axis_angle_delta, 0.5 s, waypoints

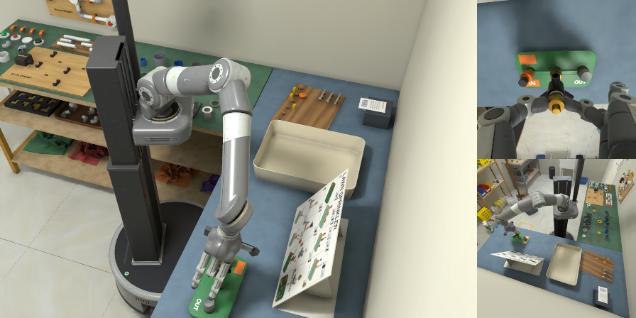R 275 -563 150, -19 6 -98, -39 -92 2, 23, tips 0 -25 157, 30 105 172, 0 22 159, -30 94 176. Base. Camera 337 -1371 1413, 0 70 -71, 100 -1 0

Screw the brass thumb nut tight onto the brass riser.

position: -0.1 0.0 -0.1; rotation: 0.00 0.00 -1.00 61.8; gripper: 0.9; thumb: 0.0 0.8 -0.4; index: 0.0 0.2 -0.1; middle: 0.0 -1.4 -0.7; ring: 0.0 0.0 0.0
base: 0.0 0.0 0.0
